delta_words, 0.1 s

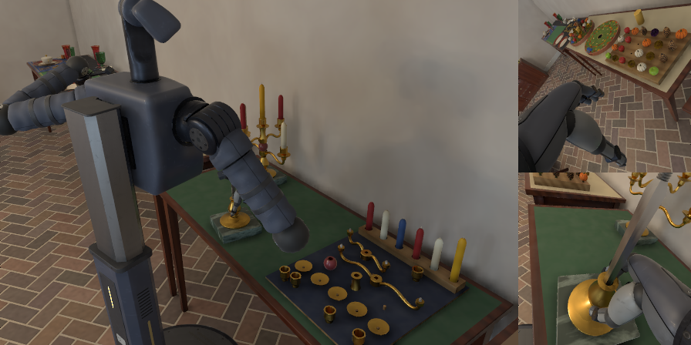R -108 800 1302, -36 93 10, 12 -6 99, 44, tips 17 16 124, 24 75 126, 7 74 126, -11 43 56, -22 42 51. L -642 506 1567, 0 100 0, 19 0 -98, 96, tips 15 12 123, 21 -106 124, 4 -106 125, -13 -107 122, -28 -104 102. Camera 889, -1 45 89, 100 3 0

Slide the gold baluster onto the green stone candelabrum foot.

R up 1 tipaway 0 open 6t499499500i500504500m500505500r500498504l500499503 L right 0 tipaway 0
